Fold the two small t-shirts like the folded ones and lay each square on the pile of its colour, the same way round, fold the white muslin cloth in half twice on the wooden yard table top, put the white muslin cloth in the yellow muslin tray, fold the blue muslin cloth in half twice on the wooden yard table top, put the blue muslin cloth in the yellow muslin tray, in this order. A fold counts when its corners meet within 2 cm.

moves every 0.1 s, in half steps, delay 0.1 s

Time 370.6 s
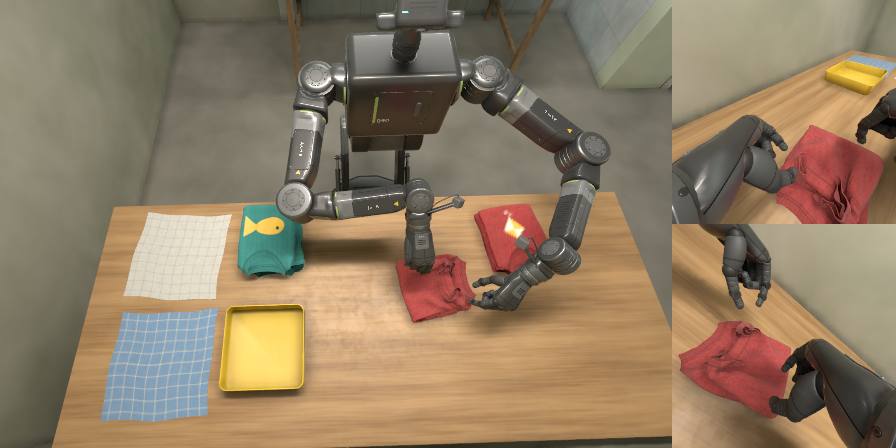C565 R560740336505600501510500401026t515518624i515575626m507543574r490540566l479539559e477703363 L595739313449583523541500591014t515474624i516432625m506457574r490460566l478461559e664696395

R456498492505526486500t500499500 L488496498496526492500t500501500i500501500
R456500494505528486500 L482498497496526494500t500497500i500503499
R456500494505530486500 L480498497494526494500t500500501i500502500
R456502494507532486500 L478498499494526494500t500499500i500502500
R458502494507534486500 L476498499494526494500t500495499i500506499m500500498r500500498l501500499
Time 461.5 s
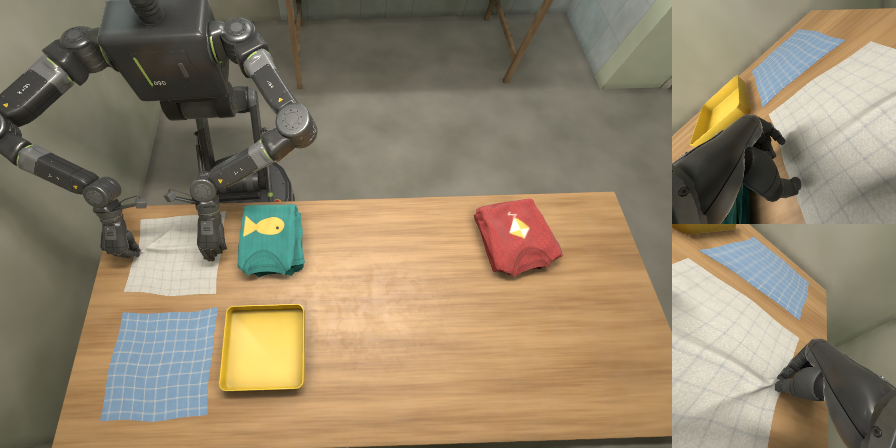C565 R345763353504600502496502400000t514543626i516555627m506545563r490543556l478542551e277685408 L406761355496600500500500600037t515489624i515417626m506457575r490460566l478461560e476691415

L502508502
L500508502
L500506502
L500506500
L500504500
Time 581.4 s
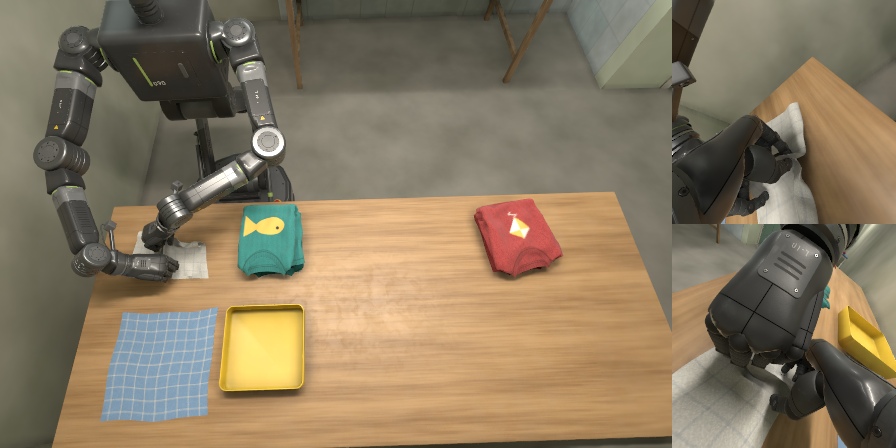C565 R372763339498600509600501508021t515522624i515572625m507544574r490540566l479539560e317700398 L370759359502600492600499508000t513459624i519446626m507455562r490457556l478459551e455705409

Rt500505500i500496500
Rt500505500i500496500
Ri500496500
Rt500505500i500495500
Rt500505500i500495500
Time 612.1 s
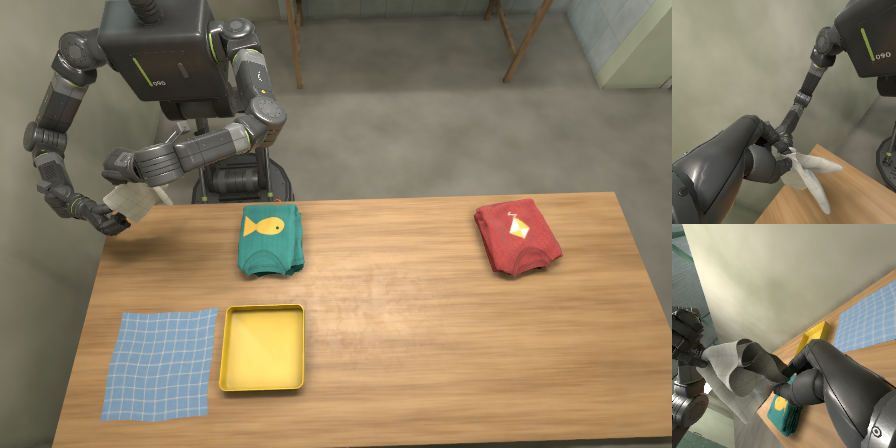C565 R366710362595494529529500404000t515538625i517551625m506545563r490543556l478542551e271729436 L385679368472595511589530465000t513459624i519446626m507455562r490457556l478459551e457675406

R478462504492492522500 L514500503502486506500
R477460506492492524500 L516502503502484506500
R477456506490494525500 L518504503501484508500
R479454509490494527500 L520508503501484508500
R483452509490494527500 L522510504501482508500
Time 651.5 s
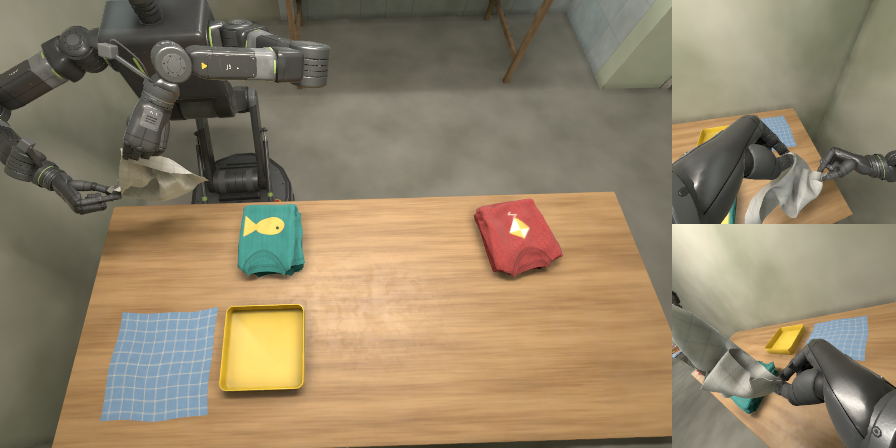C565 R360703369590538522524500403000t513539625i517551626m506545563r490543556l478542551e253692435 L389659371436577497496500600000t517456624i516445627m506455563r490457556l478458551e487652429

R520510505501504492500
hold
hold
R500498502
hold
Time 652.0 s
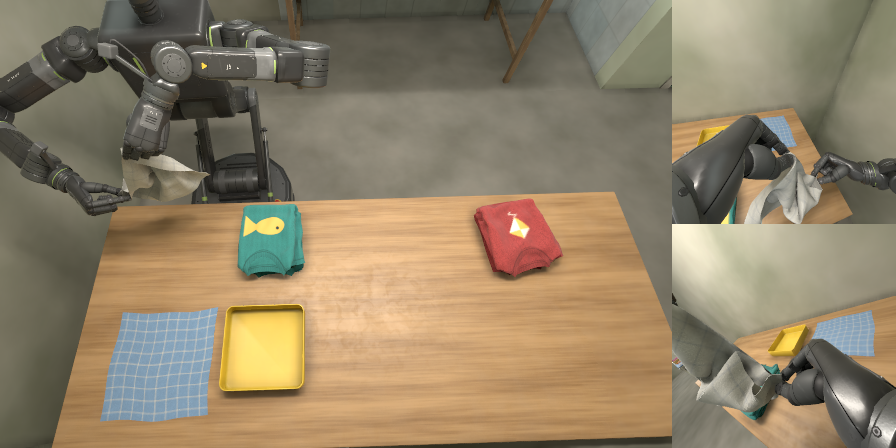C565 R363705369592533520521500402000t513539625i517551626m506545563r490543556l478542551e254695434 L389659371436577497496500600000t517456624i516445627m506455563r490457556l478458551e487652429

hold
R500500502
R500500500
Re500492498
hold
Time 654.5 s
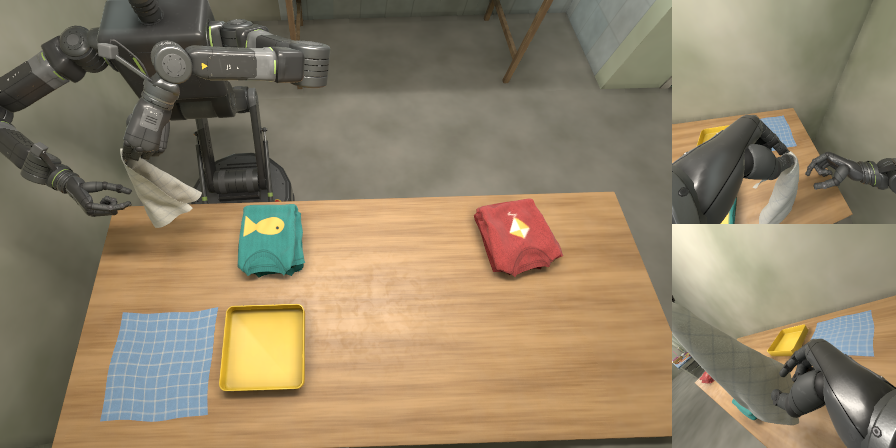C565 R363706369592534520521500402012t515528624i515565625m506544575r490540566l478539560e254694433 L389659371436577497496500600000t517456624i516445627m506455563r490457556l478458551e487652429

hold
hold
Ri500502500
R494502504t500497500i500503500
R482508503t500498500
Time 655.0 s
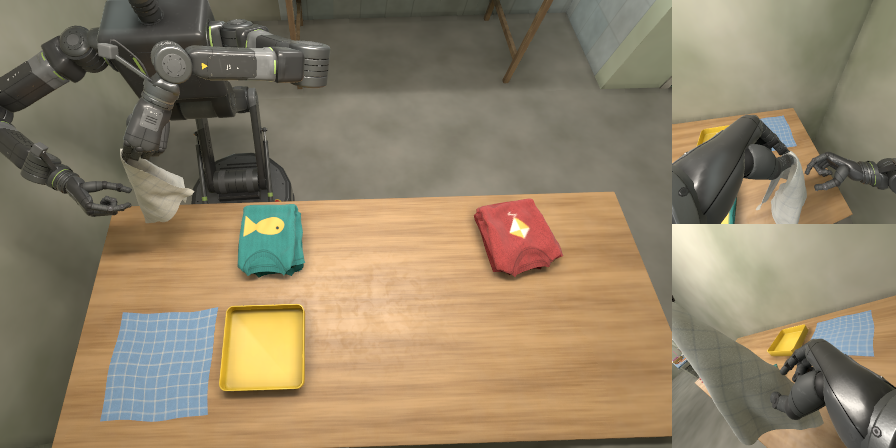C565 R363706369592534520521500402018t515524624i516569625m506544575r490540566l478539560e254694433 L389659371436577497496500600000t517456624i516445627m506455563r490457556l478458551e487652429

R470512502500500498500t500496500i500503500
R464516501500500496500i499502500
R464518501i499502500
R468514500500500498500
R474510500500500498500i500501500
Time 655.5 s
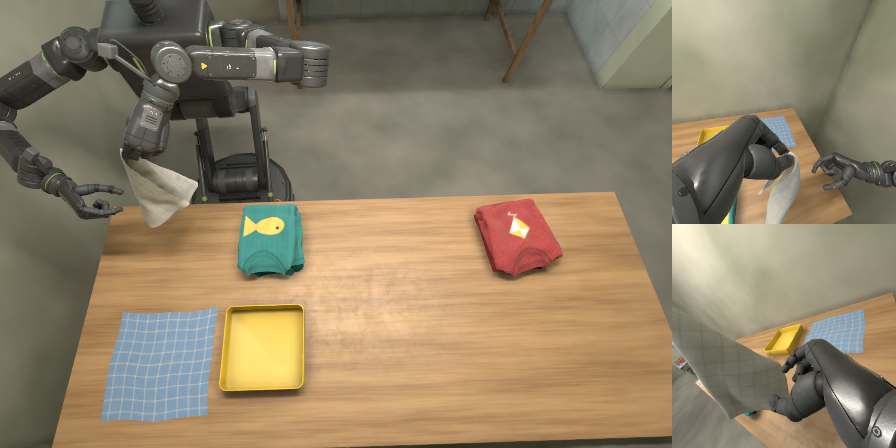C565 R355710369593532520521500402023t515520624i515573625m506544575r490540566l478539560e251697439 L389659371436577497496500600000t517456624i516445627m506455563r490457556l478458551e487652429

R480510503500500498500
R488506501500500498500
hold
hold
hold
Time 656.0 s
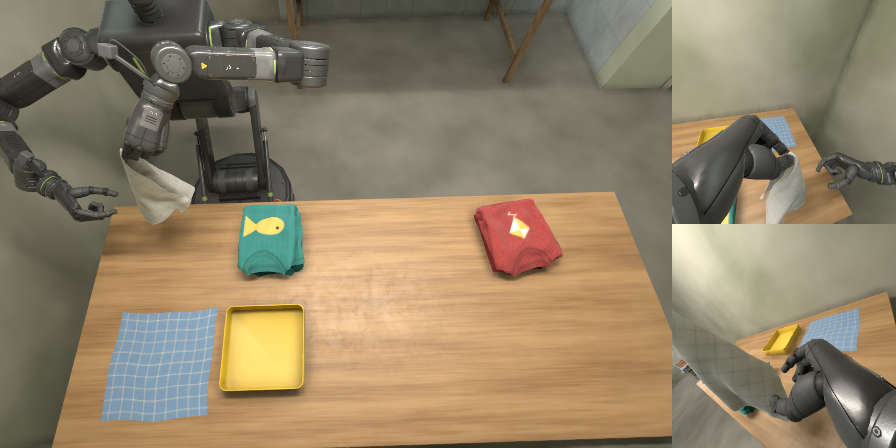C565 R351712369593530520521500402024t515520624i515574625m506544575r490540566l478539560e250700442 L389659371436577497496500600000t517456624i516445627m506455563r490457556l478458551e487652429

hold
hold
hold
hold
hold
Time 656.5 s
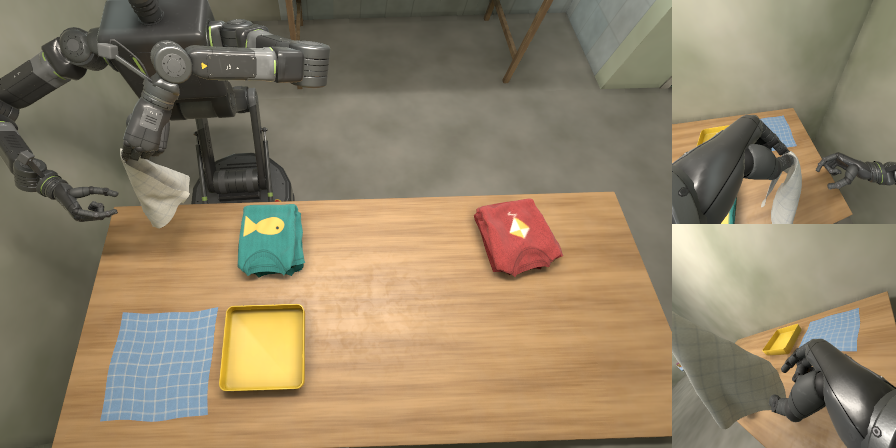C565 R351712369593530520521500402024t515520624i515574625m506544575r490540566l478539560e250700442 L389659371436577497496500600000t517456624i516445627m506455563r490457556l478458551e487652429

hold
hold
hold
hold
hold
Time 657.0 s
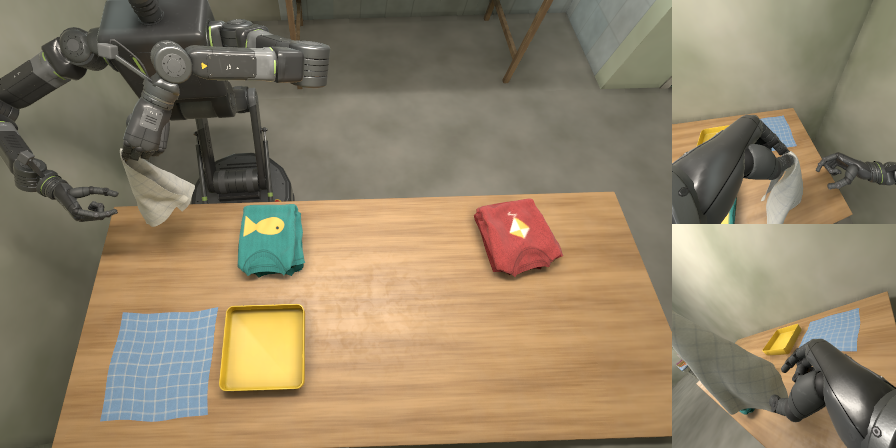C565 R351712369593530520521500402024t515520624i515574625m506544575r490540566l478539560e250700442 L389659371436577497496500600000t517456624i516445627m506455563r490457556l478458551e487652429

hold
hold
hold
hold
hold
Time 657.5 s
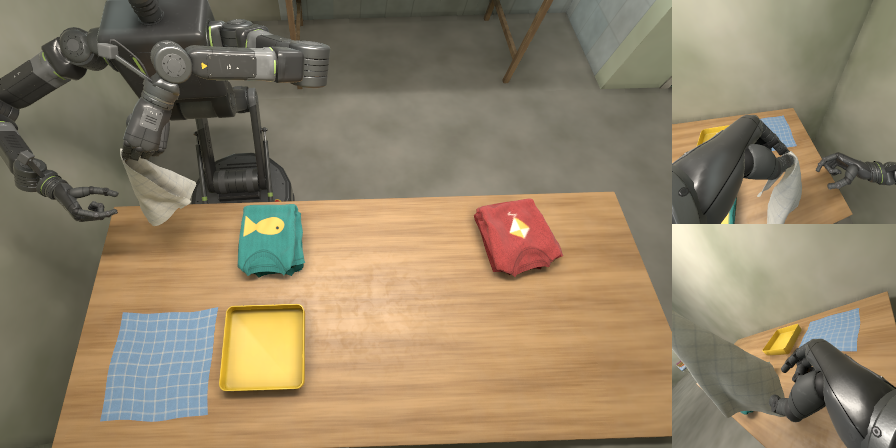C565 R351712369593530520521500402024t515520624i515574625m506544575r490540566l478539560e250700442 L389659371436577497496500600000t517456624i516445627m506455563r490457556l478458551e487652429

hold
hold
hold
hold
hold
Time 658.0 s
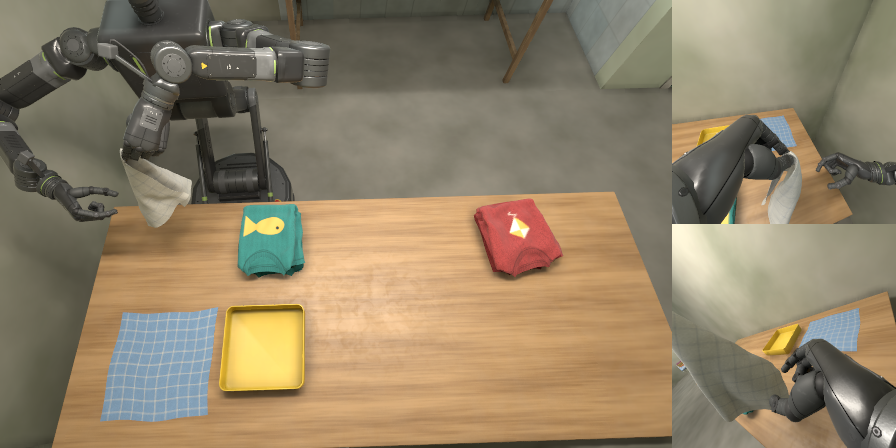C565 R351712369593530520521500402024t515520624i515574625m506544575r490540566l478539560e250700442 L389659371436577497496500600000t517456624i516445627m506455563r490457556l478458551e487652429

hold
hold
hold
hold
hold
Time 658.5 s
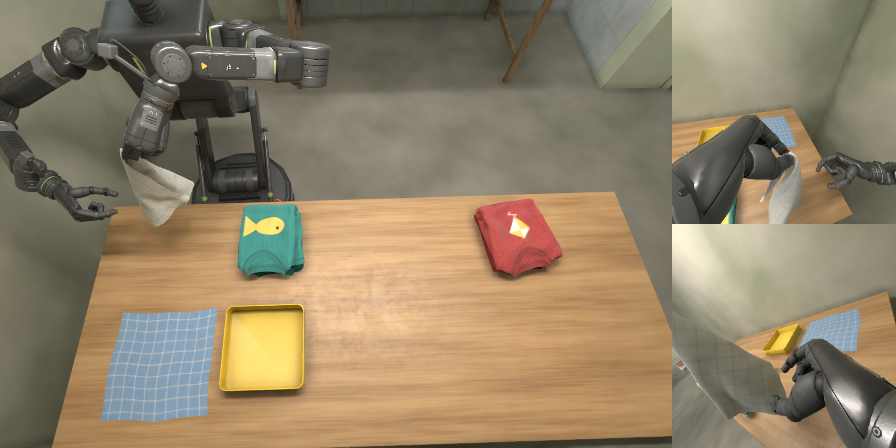C565 R351712369593530520521500402024t515520624i515574625m506544575r490540566l478539560e250700442 L389659371436577497496500600000t517456624i516445627m506455563r490457556l478458551e487652429

hold
hold
hold
hold
hold
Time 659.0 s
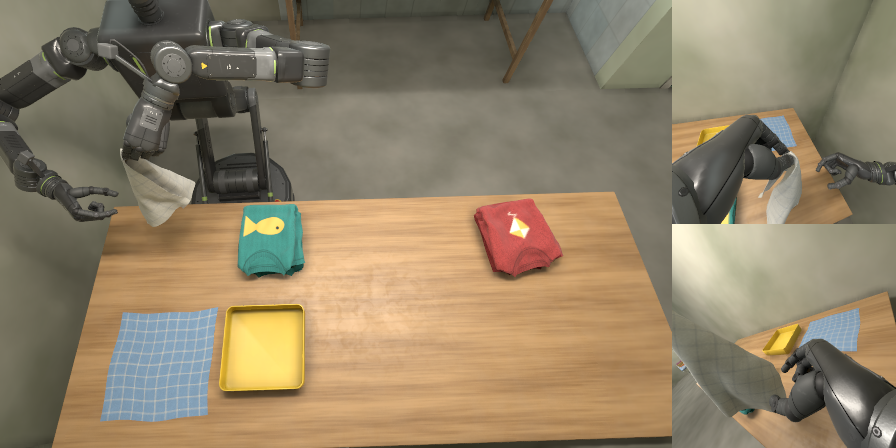C565 R351712369593530520521500402024t515520624i515574625m506544575r490540566l478539560e250700442 L389659371436577497496500600000t517456624i516445627m506455563r490457556l478458551e487652429

hold
hold
hold
hold
hold
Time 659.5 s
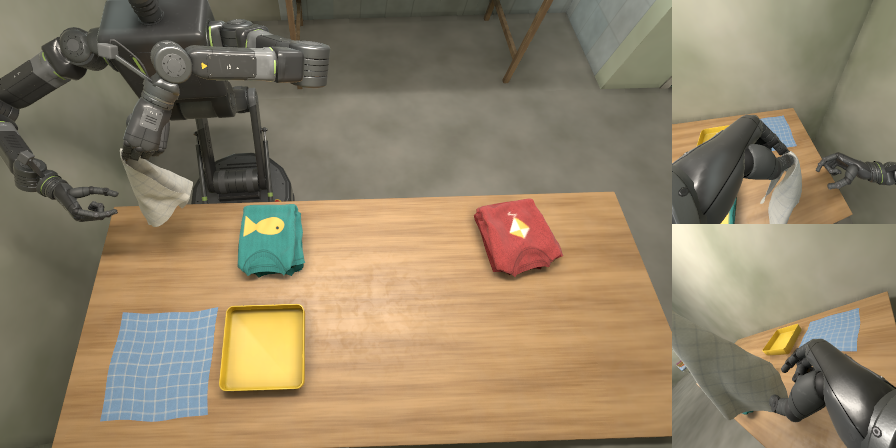C565 R351712369593530520521500402024t515520624i515574625m506544575r490540566l478539560e250700442 L389659371436577497496500600000t517456624i516445627m506455563r490457556l478458551e487652429

hold
hold
hold
hold
hold
hold
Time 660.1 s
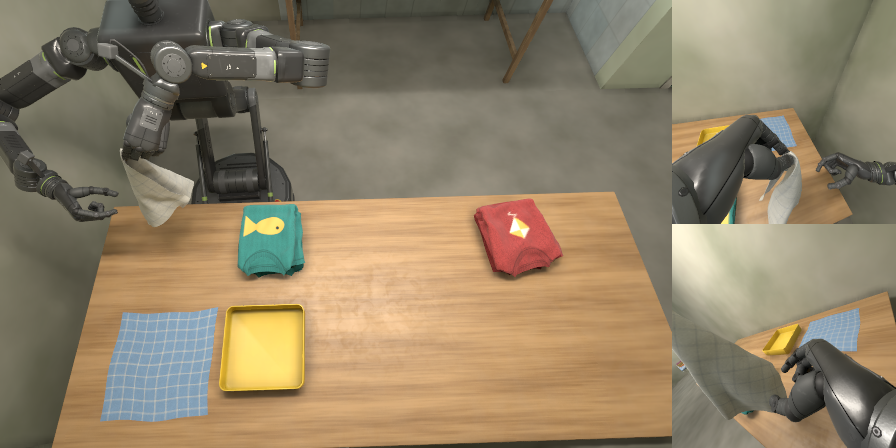C565 R351712369593530520521500402024t515520624i515574625m506544575r490540566l478539560e250700442 L389659371436577497496500600000t517456624i516445627m506455563r490457556l478458551e487652429

hold
hold
hold
hold
hold
hold
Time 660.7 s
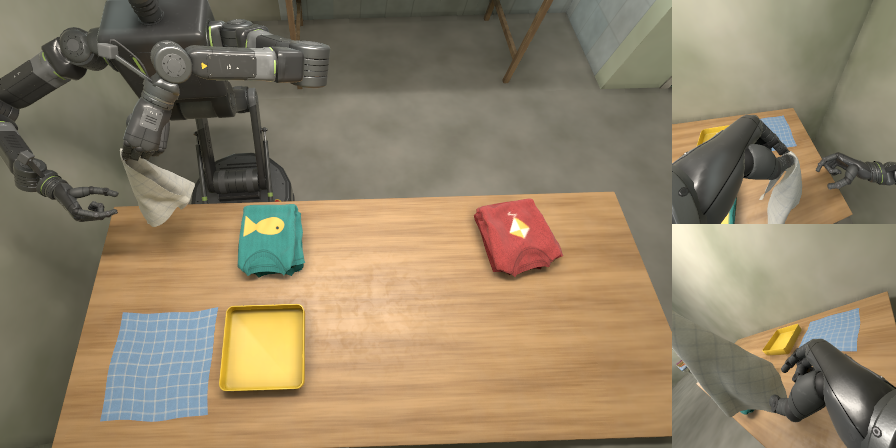C565 R351712369593530520521500402024t515520624i515574625m506544575r490540566l478539560e250700442 L389659371436577497496500600000t517456624i516445627m506455563r490457556l478458551e487652429

hold
hold
hold
hold
hold
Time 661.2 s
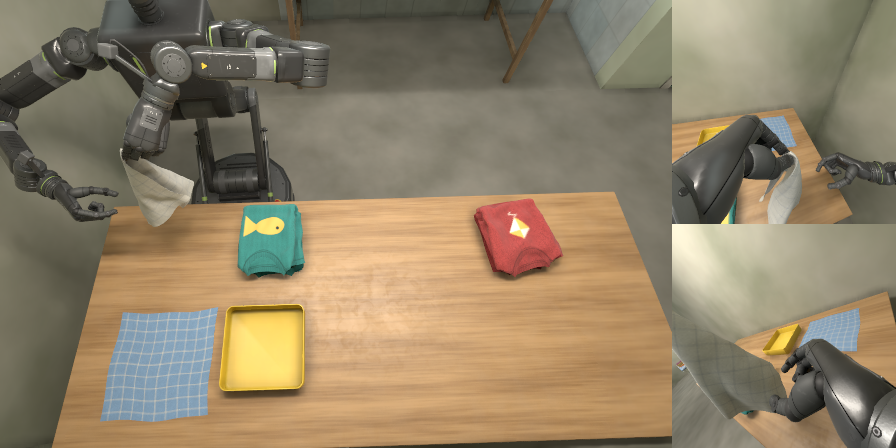C565 R351712369593530520521500402024t515520624i515574625m506544575r490540566l478539560e250700442 L389659371436577497496500600000t517456624i516445627m506455563r490457556l478458551e487652429

hold
hold
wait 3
R500498500500498500500 L502498502500506496500
R498498498500496500500 L500496502500512494500
R496498496 L500496502501516492500
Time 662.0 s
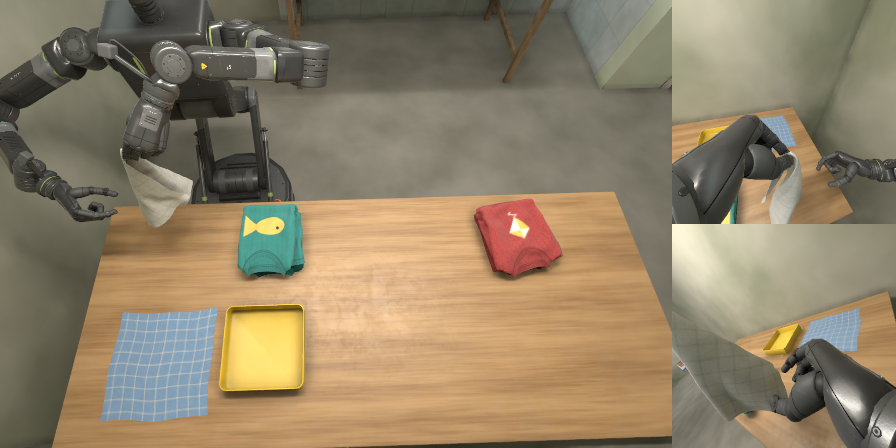C565 R351712368593530521522500402024t515520624i515574625m506544575r490540566l478539560e250700442 L389659371437578499499500600000t517456624i516445627m506455563r490457556l478458551e486652429

R496496496500496502500 L498498502501516492500
R496496498500496502500 L500498502499516492500
R496496496500496500500 L500498504499518492500e494498496
R496498496500496500500 L500496504499518492500
R496498496 L500496504499518492500
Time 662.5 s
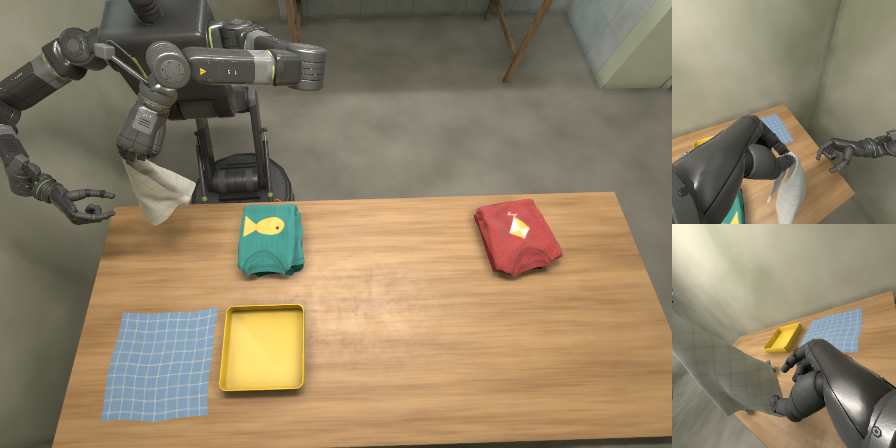C565 R349712367592531524525500403024t515520624i515574625m506544575r490540566l478539560e251701441 L389659372444582508514500599000t517456624i516445627m506455563r490457556l478458551e485652427

R496498496498496502500 L500498502499518492500
R496496496 L498498502497518492500
R496496496500496500500t500505500i500495500m500500499r500500499l501500499 L498496504497518492500
R496496496500494500500t500500501i500500501r500500501l501500500 L500496504497520490500
R496498496t500504500i500496500r500500499l500500499 L500498504497522490500
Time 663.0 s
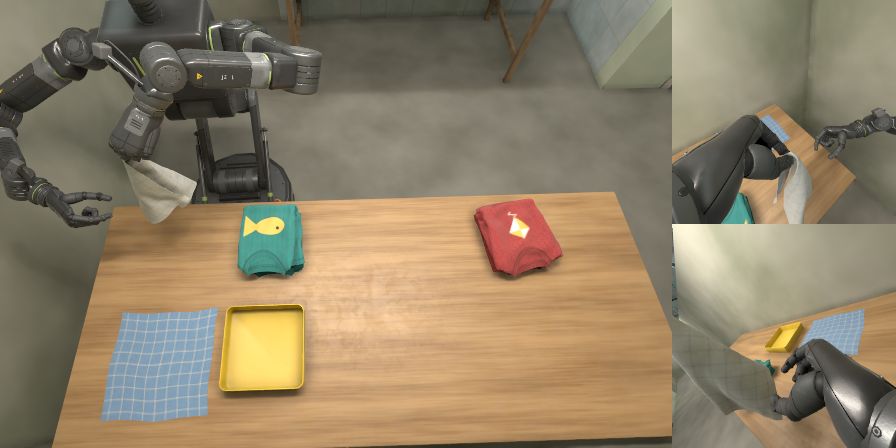C565 R348712365591531527529500404021t515522624i515572625m506544574r490540566l479539559e252702440 L389659372452587515531500595000t517456624i516445627m506455563r490457556l478458551e482652424

R494498494500496502500t500498500i500501500m500500501r500500501l500500501 L498498504497522490500
R496498494500496502500t500499500 L498496504495522490500
R496496494500494500500 L498496504495522490500
R496498494500494500500 L500498504495524490500
R496498494500494502500l500500499 L500498504493524489500
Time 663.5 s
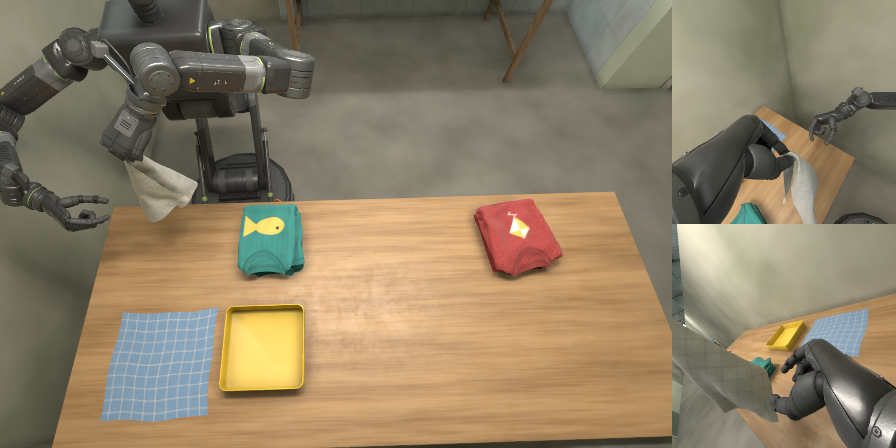C565 R346712363589532531533500406022t515521624i515573626m506544575r490540567l479539560e254703438 L388659373465592520549500587000t517456624i516445627m506455563r490457556l478458551e478652421

R498498494 L500496506493524489500
R498496494498496502500 L498496506493526491500e484494493
R498496494498494500500 L498498506493526491500
R499496492500494500500 L498496504491526489500
R501498492500494502500 L498496506489526489500
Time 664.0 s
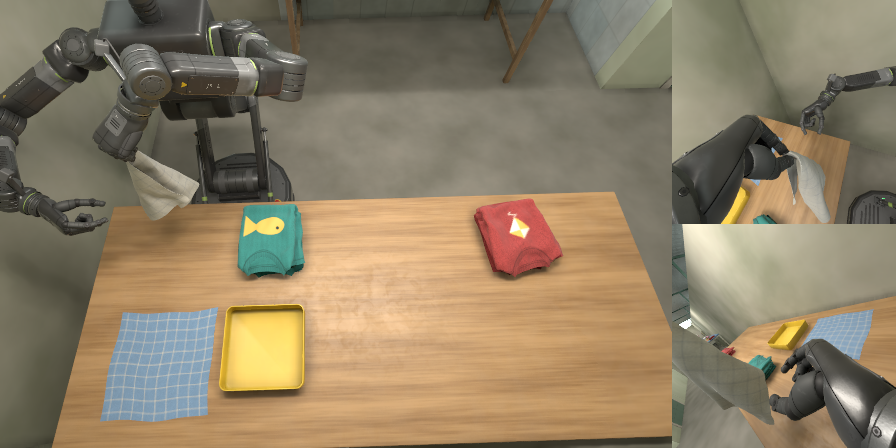C565 R345712361588533536538500407023t515521624i515573626m506544575r490540567l478539559e256704435 L388659373478596520568500573000t517456624i516445627m506455563r490457556l478458551e473651419

R502498494500494502500 L498498506489528491500
R502498494500494502500 L500498506489528491500
R503498492498494500500 L500498506489528491500
R503498492498494500500 L500498506488526493500
R503498492500494502500 L500498506488526493500
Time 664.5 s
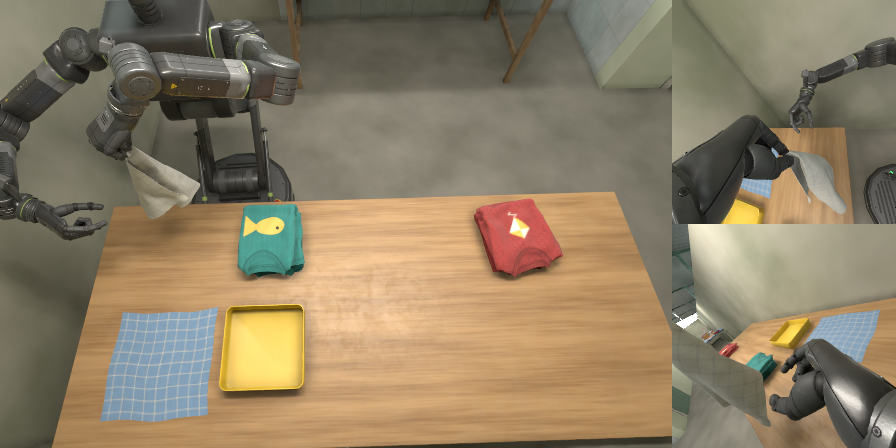C565 R345712359585534540543500410023t515521624i515573626m506544575r490540567l478539559e259705431 L387659374491599514584500554000t517456624i516445627m506455563r490457556l478458551e469651416

R502496494500494502500 L499498508488528493500
R502496494 L499498508486528493500
R503496492500496500500 L500498506486526495500
R503496492498494502500 L500498506486526495500e496498500
R504498494498494502500 L502498506488526497500
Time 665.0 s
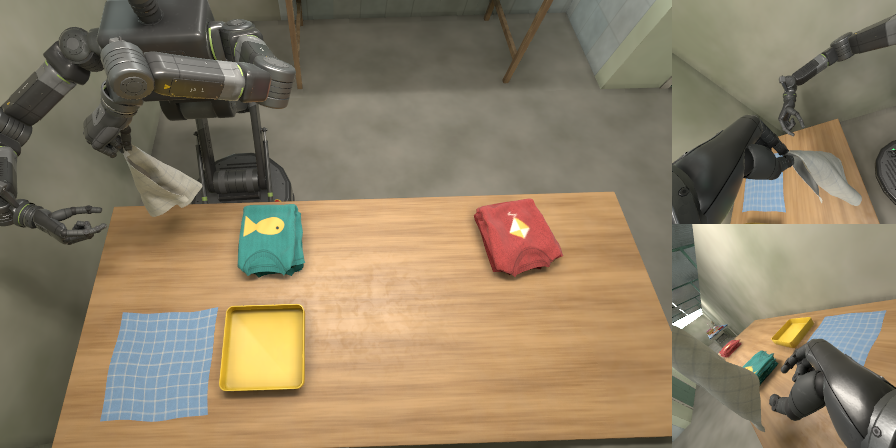C565 R345712356583534544547500412023t515521624i515573626m506544575r490540567l478539559e261705428 L387659374499600503595500532000t518456624i516445627m506455563r490457556l478458551e466652415

R502498494500494502500 L501498508488526497500
R502498494500494500500 L501500508488524497500
R502496494 L502498506486524499500
R502498494500496500500 L502500506486524499500
R502498494500496502500 L501500508488522499500
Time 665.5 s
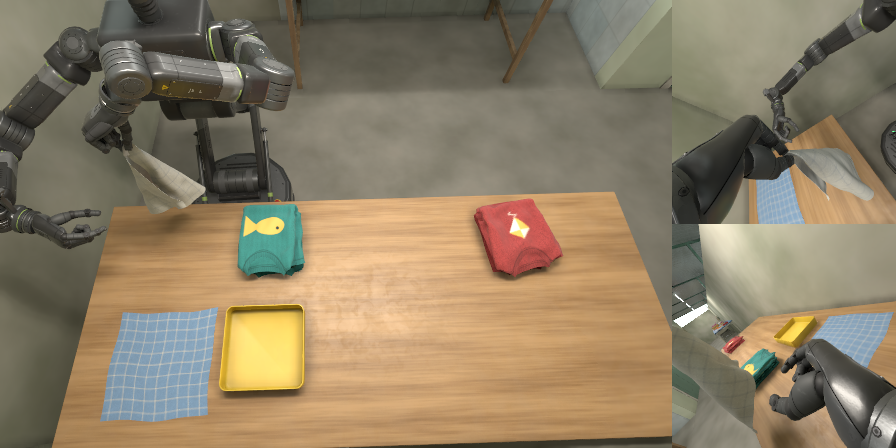C565 R345712354581535548551500414023t515521624i515573626m506544575r490540567l478539559e265705424 L387659375500600491600500509000t518456624i516445627m506455563r490457556l478458551e465652414

R504498496500494502500 L502500506488522499500
R502498496 L502500506488522501500
R502496494498496500500 L502500506490520501500
R502496494498496500500 L504498506490518501500
R502496496500496502500 L502498506490520501500
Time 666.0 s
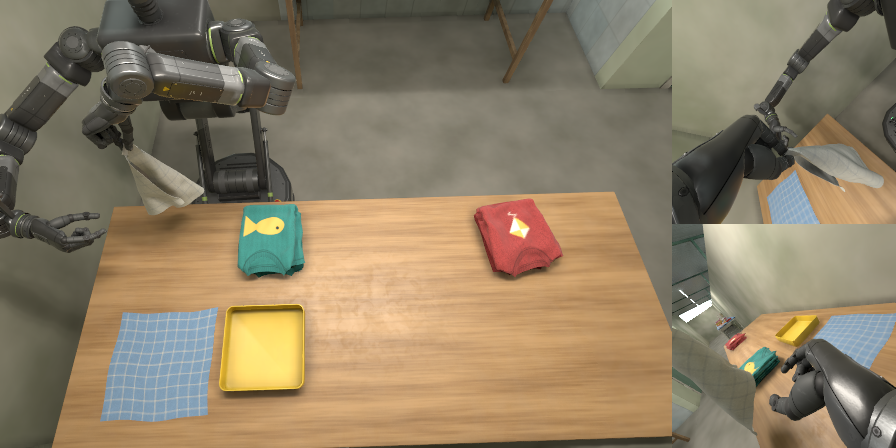C565 R345712352578536551555500416023t515521624i515573626m506544575r490540567l478539559e268705421 L387659376498598481599500489000t518456624i516446626m506455563r490457556l478458551e465655413

R502498496500496502500 L502500506490520501500
R502498496500496500500 L502500504490518501500t500475488
R502498496500496500500 L504500504490516503500
R502496496 L504498504492516503500
R504498498498496502500 L504498506492516503500e504504500
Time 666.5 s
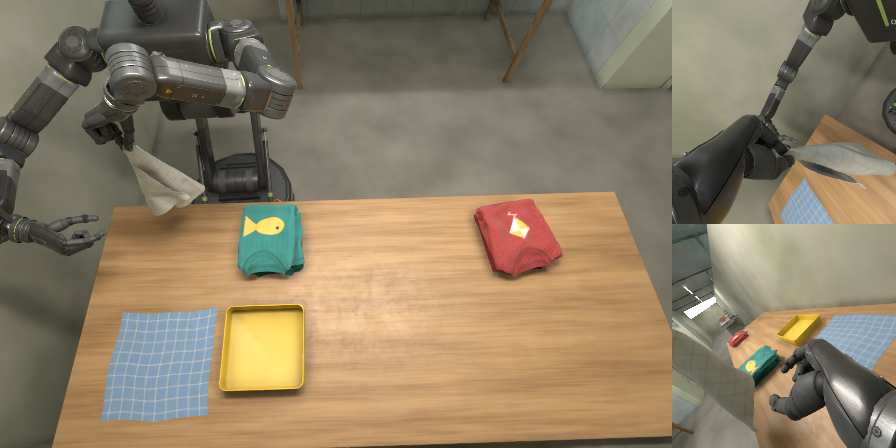C565 R345712351576536554558500418023t515521624i515573626m506544575r490540567l478539559e270705418 L386660376492596473596500473000t518456624i516446626m506455563r490457556l478458551e465657412

R504498498 L502500506492516503500
R502498496500498500500 L504500504492516503500
R500498496500498500500 L504500504492516503500
R502496498500496500500 L502500504494514504500
L502500504496510502500
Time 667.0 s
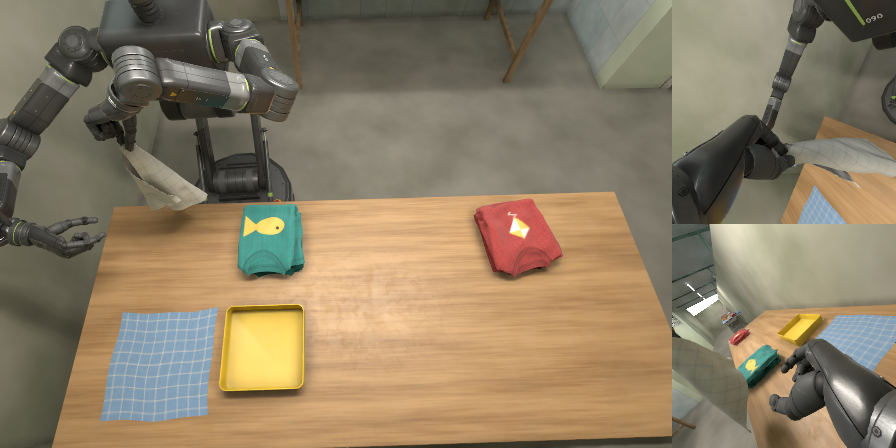C565 R345712350575537556560500420023t515521624i515573626m506544575r490540567l478539559e273704416 L386660376485593467591500459000t519457624i516447626m506455563r490457556l478458551e466659412

hold
hold
hold
hold
L502500502
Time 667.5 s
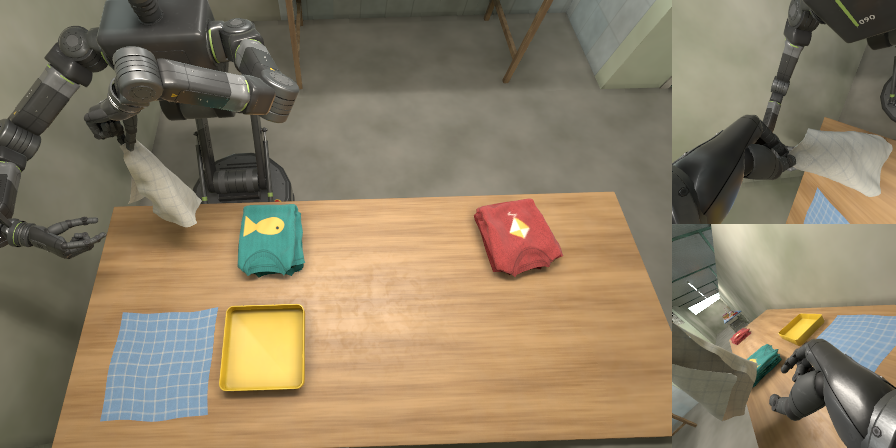C565 R345712350574537556560500420023t515521624i515573626m506544575r490540567l478539559e273704416 L386660377483593466590500456000t520458625i516448626m506455563r490457556l478458551e466660412

hold
hold
hold
hold
hold
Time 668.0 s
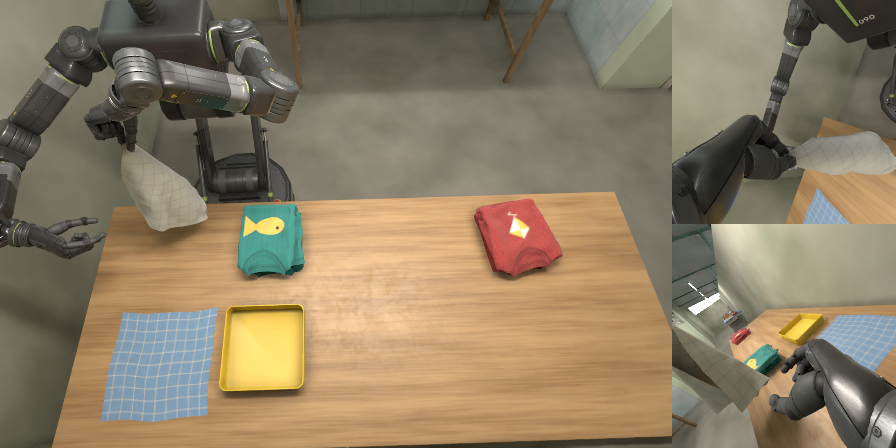C565 R345712349574537556560500420023t515521624i515573626m506544575r490540567l478539559e273704416 L386660376483593467590500456000t520459625i516448626m506455563r490457556l478458551e466660412

hold
hold
hold
hold
hold
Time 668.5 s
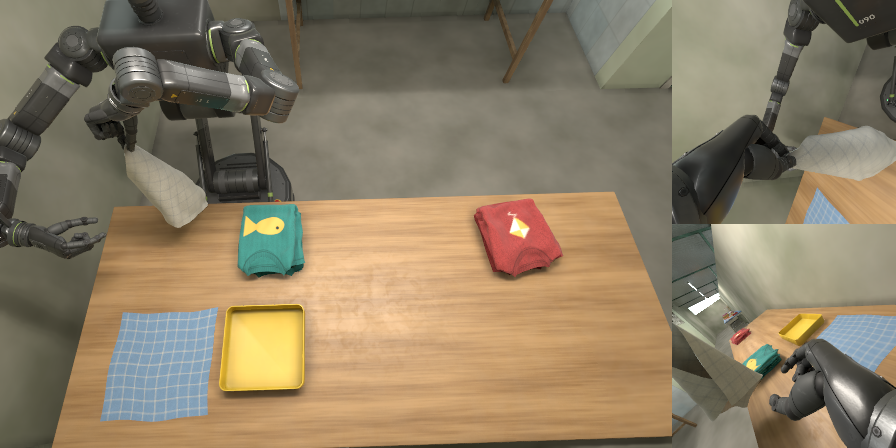C565 R345712349574537556560500420023t515521624i515573626m506544575r490540567l478539559e273704416 L386660376483593467590500456000t520459625i517448626m506455563r490457556l478458551e466660412

hold
hold
hold
hold
hold
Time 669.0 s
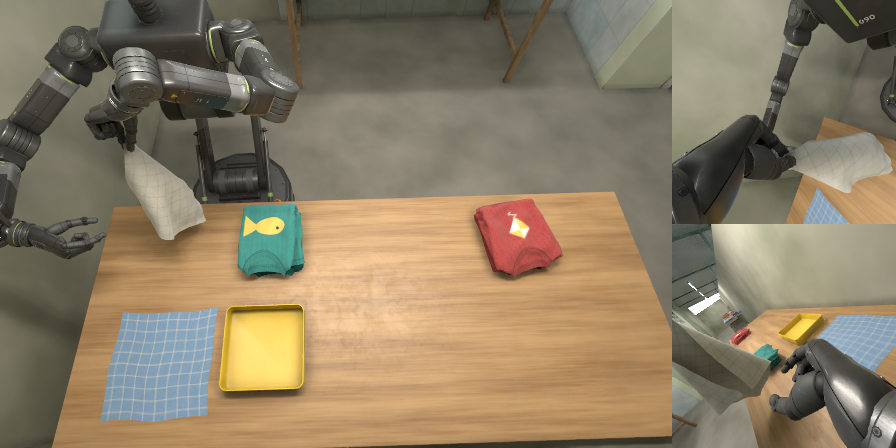C565 R345712349574537556560500420023t515521624i515573626m506544575r490540567l478539559e273704416 L386660376483593467590500456000t520459625i517448626m506455563r490457556l478458551e466660412

hold
hold
hold
hold
hold
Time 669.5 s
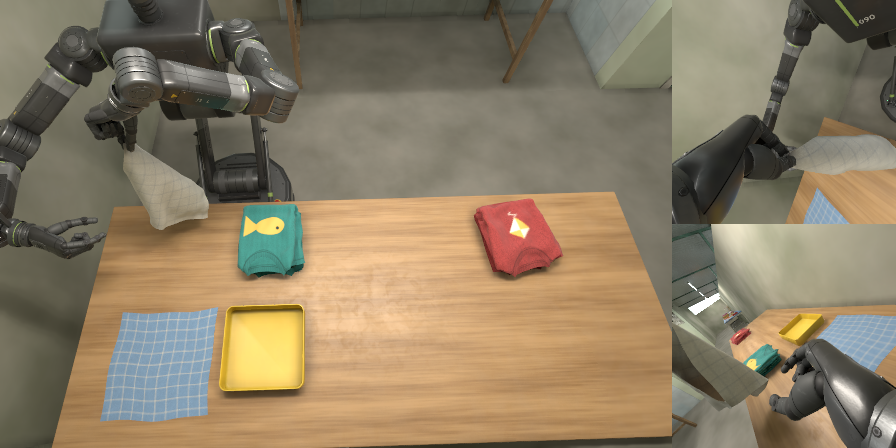C565 R345712349574537556560500420023t515521624i515573626m506544575r490540567l478539559e273704416 L386660376483593467590500456000t520459625i517448626m506455563r490457556l478458551e466660412

hold
hold
hold
hold
hold
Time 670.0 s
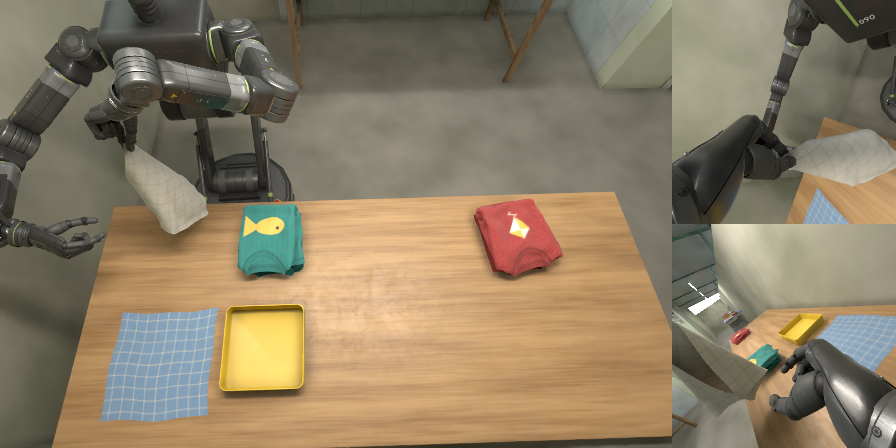C565 R345712349574537556560500420023t515521624i515573626m506544575r490540567l478539559e273704416 L386660376483593467590500456000t520459625i517448626m506455563r490457556l478458551e466660412

hold
hold
hold
hold
hold
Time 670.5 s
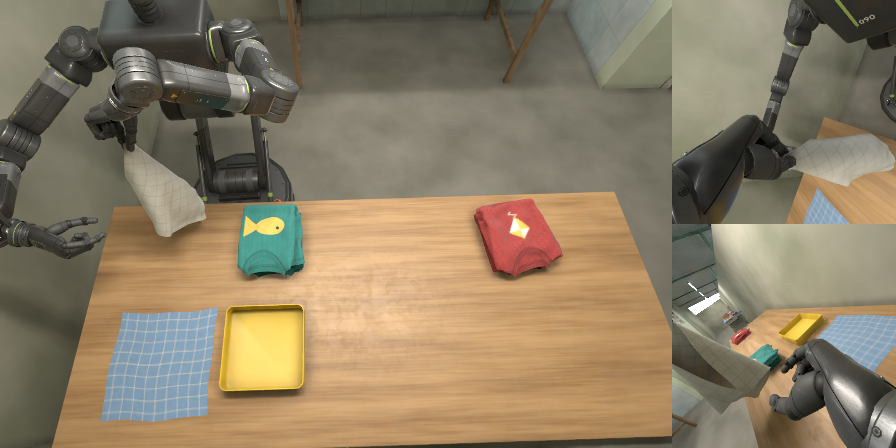C565 R345712349574537556560500420023t515521624i515573626m506544575r490540567l478539559e273704416 L386660376483593467590500456000t520459625i517448626m506455563r490457556l478458551e466660412

hold
hold
hold
hold
hold
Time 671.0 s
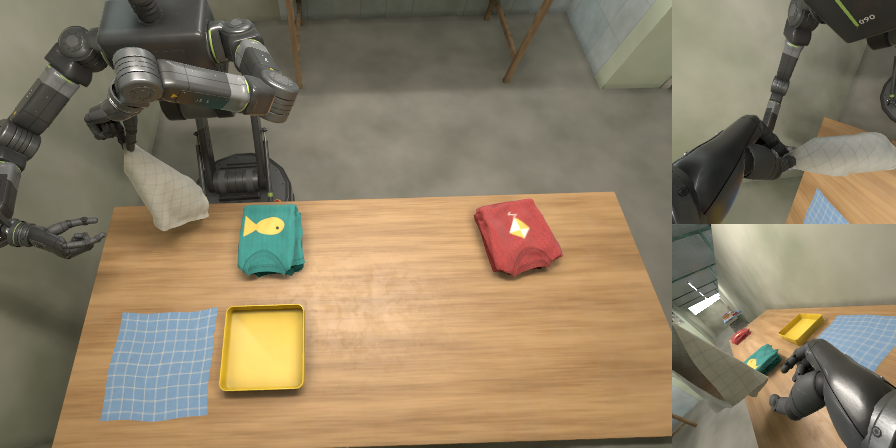C565 R345712349574537556560500420023t515521624i515573626m506544575r490540567l478539559e273704416 L386660376483593467590500456000t520459625i517448626m506455563r490457556l478458551e466660412

hold
hold
hold
hold
hold
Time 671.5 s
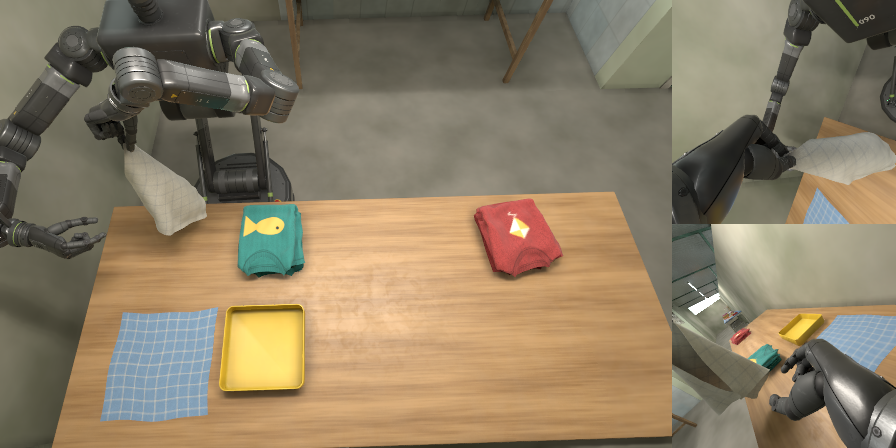C565 R345712349574537556560500420023t515521624i515573626m506544575r490540567l478539559e273704416 L386660376483593467590500456000t520459625i517448626m506455563r490457556l478458551e466660412

hold
hold
hold
hold
hold
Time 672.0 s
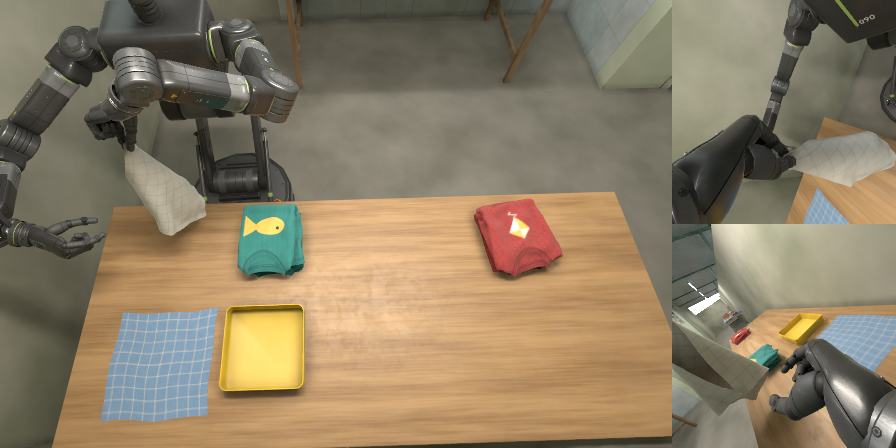C565 R345712349574537556560500420023t515521624i515573626m506544575r490540567l478539559e273704416 L386660376483593467590500456000t520459625i517448626m506455563r490457556l478458551e466660412

hold
hold
hold
hold
hold
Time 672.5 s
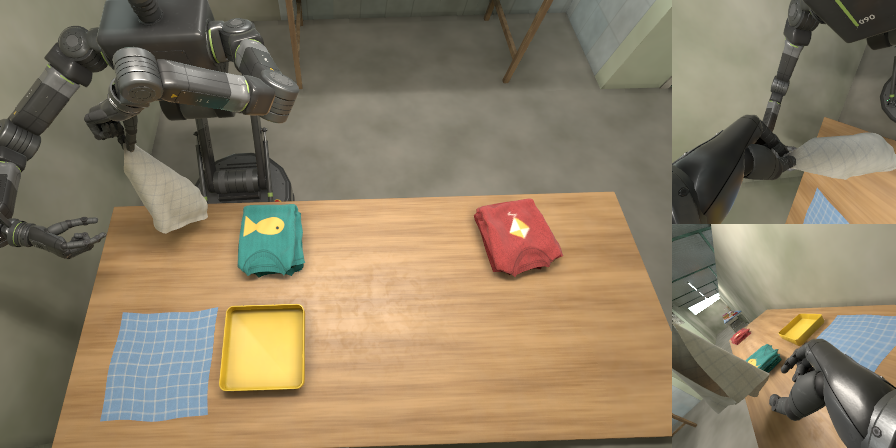C565 R345712349574537556560500420023t515521624i515573626m506544575r490540567l478539559e273704416 L386660376483593467590500456000t520459625i517448626m506455563r490457556l478458551e466660412

hold
hold
hold
hold
hold
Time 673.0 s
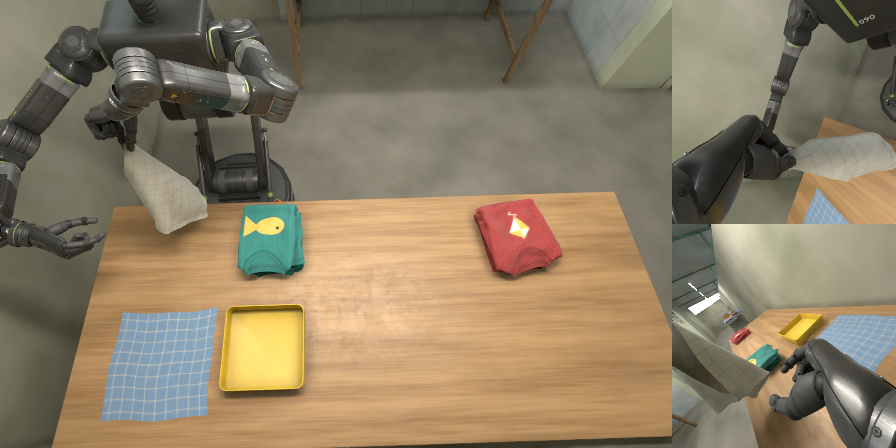C565 R345712349574537556560500420023t515521624i515573626m506544575r490540567l478539559e273704416 L386660376483593467590500456000t520459625i517448626m506455563r490457556l478458551e466660412

hold
hold
hold
hold
hold
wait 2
